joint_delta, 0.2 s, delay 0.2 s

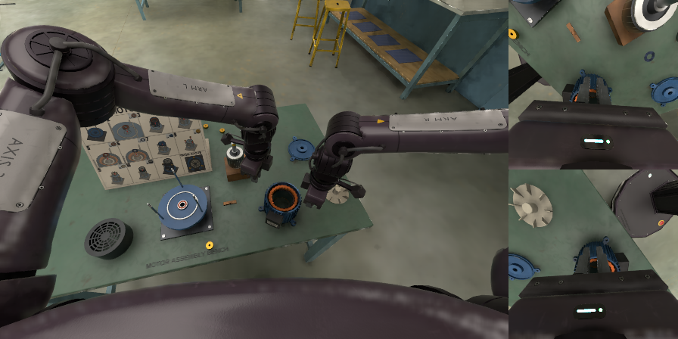R joints 99 46 -119 117 -67 -4 96, 395 -188 910, 0 0 -100, -88 47 0, 12. L joints 103 2 -119 84 -62 15 55, 478 -21 932, 0 0 -100, 89 -46 0, 12. Torso joints 780. Base. Camera 129 -4 1479, 57 -2 -82, -3 -100 0

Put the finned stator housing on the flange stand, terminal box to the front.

R499498501500500499500500 L467458496462510485511500 B500500500
